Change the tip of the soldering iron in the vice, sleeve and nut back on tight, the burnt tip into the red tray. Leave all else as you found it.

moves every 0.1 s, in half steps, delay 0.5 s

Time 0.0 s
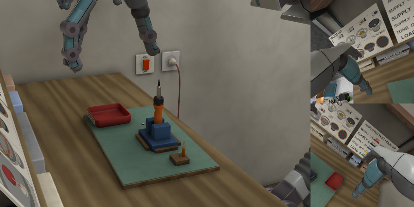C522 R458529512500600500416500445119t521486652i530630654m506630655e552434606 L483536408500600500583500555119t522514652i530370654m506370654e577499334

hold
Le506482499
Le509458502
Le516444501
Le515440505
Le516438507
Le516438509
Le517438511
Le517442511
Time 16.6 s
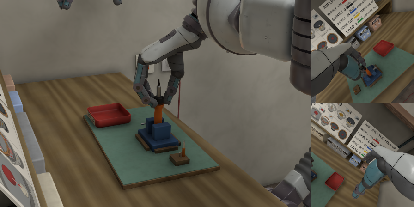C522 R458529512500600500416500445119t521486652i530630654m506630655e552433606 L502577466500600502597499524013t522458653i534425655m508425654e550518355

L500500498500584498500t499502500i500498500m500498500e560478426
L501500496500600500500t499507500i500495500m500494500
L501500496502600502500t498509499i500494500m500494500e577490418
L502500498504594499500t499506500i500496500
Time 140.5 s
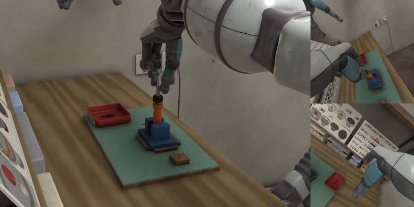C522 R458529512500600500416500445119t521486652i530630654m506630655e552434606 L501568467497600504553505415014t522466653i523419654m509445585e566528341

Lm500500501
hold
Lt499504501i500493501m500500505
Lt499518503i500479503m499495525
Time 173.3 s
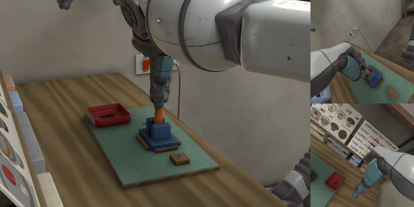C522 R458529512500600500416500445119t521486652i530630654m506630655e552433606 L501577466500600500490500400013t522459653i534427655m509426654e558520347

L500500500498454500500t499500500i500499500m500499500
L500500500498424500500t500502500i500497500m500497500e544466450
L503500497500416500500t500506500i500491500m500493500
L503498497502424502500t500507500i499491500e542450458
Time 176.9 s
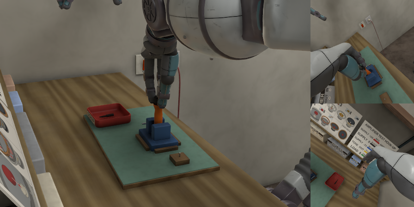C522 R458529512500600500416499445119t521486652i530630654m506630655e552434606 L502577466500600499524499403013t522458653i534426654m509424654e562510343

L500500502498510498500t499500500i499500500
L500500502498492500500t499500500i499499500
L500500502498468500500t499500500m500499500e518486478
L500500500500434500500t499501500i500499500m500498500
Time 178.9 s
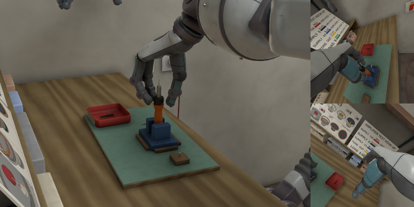C522 R458529512500600500416500445119t521486652i530630654m506630655e552434606 L502577467501600501592499462030t521467653i533417655m509417655e561514344

hold
hold
Lt500499500i500503500m500503500
L500502500498502500500t500496500i500505500m500505500
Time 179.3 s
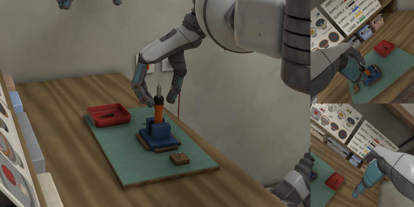C522 R458529512500600500416500445119t521486652i530630654m506630655e552433605 L502577467501600502597499524030t521467653i533417655m509417655e548518357

L500502500500504500500i500505500m500505500
L500500500500506500500t500496500i500505500m500505500
L500500500500510500500t500497500i500505500m500502500
L500500500500520500500t500497501i500506500m500500499
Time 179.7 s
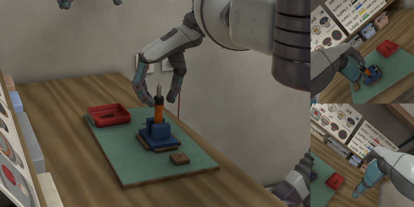C522 R458529512500600500416500445119t521486652i530630654m506630655e552434606 L502577467501600500596499526029t521467653i533417655m509417655e546517360

L502500500500550500500t500497500i500501499m500499499e539492453
L502500498502580500500t500495500
L501500496502590500500t500499499i500501499e565490433
L501500496502588502500t500495499i500505500m500502500
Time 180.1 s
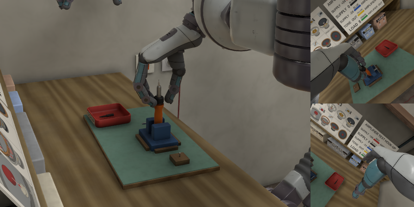C522 R458529512500600500416500445119t521486652i530630654m506630655e552434606 L502577467501600500597500523019t521462653i533423655m509422655e546517360

L498498498504580501500t500491498i499508499m500505499e546482457
L498500498504572499500t500488497i499509498m500507498e531462473
L497500497502568500500
L497498497502566500500t500487496m499506498
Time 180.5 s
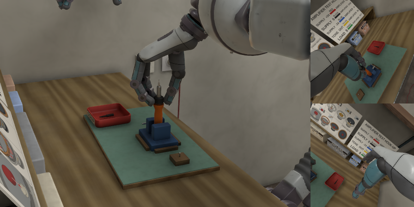C522 R458529512500600499416499445119t521486652i530630654m506630655e552433606 L502577467501600499598499480016t522459653i534425654m509421654e553516351

L498500498502564498500
L496500499502562498500
L496500499502566498500i498507498e484558512
L496500501502570500500
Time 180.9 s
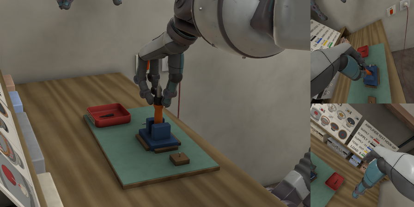C522 R458529512500600500416500445119t521486652i530630654m506630655e552434606 L502577467500600499571499430013t522458653i534428655m509423654e562510343

L496500501502574500500
L496500501500582498500e453542549
L497500503500588498500t499490497i499506498m500504499
L497500503500564498500t500496499i500502499m500502499e457514548
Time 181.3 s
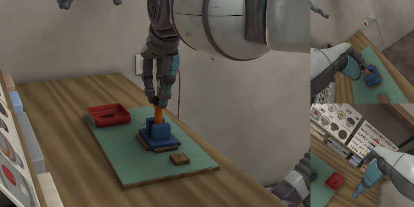C522 R458529512500600500416500445119t521486652i530630654m506630655e552434606 L502577466500600499537499407012t522458653i534428655m508424654e562511343

Lt500501500i500499500m500499500
L498500502498500498500
L500500502498486500500t499500500i499500500m500499500
L500500500498456500500t499500500i500499500m500498500
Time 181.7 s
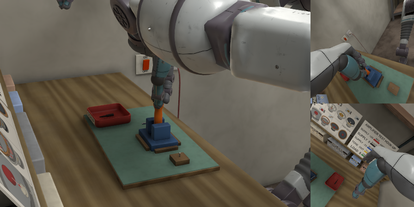C522 R458529512500600500416500445119t521486652i530630654m506630655e552434606 L502577466500600500482500402012t523458653i534428655m508424654e556523349

L500500500500424500500t499502500i500497500m500497500e546470449
L502500500500416500500t499506499i500492499m500493500
L504498499502422502500t499507499i500489499
L504498499502428502500t499504500i500492500e534448468
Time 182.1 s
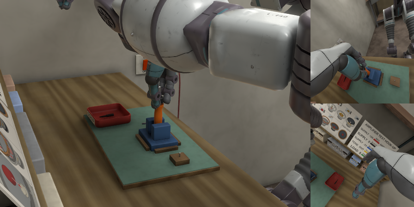C522 R458529512500600500416500445119t521486652i530630654m506630655e552433606 L501577466500600500458500409015t524461654i534426655m508424654e551525355

L502498500502432500500i500498500m501500500
L502500502500434500500e516478486
L502500502500434502500
L500500500500434502500
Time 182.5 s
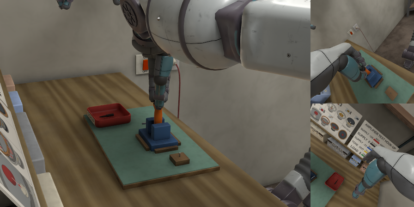C522 R458529512500600500416500445119t521486652i530630654m506630655e552433606 L501577466501600499508499400025t522464653i534421654m508418654e558519347

L500498500500432502500
L500500502498428500500
L500500502498420500500e462512533
L500500502498414500500
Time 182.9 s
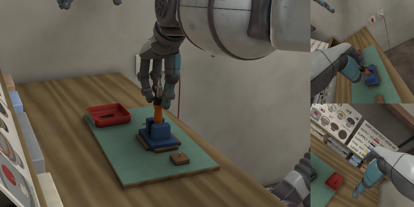C522 R458529512500600499416500445119t521486652i530630654m506630655e552434606 L502577466501600500556499417030t522467653i534416654m509417654e563510342

L500500502496406501500e431508570
L498500502496404501500t500498500
L499500504496434501500t500494500i500503501m500504501e444502565
L500500502i500504501
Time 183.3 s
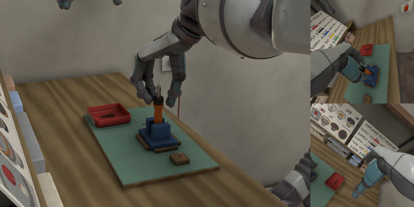C522 R458529512500600500416500445119t521486652i530630654m506630655e552433606 L502577466501600501590499456030t522467653i534416654m509417654e561512344

L502500498496502501500t500495500i500505500m500505500
L502500498498516500500t500495500i500507500m500506500
L500500498498544500500t499495500i500507500m500501500
L500500498500576500500t499495500i500506500e558490435
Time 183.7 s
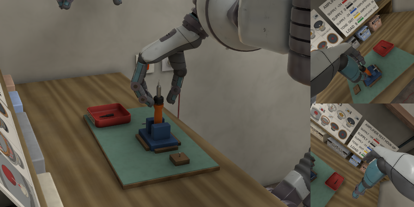C522 R458529512500600500416500445119t521486652i530630654m506630655e552434605 L502577467501600502598499521029t522466653i534417654m509417654e549515356

L502500498500592500500t500498499i499503499m500503499
L502500498502592500500t501493497i499503498m500506498
L500500498504584499500t501489496i499506497m499508497e550488455
L500500498504574499500t501487496i499507498m499508497e536462468
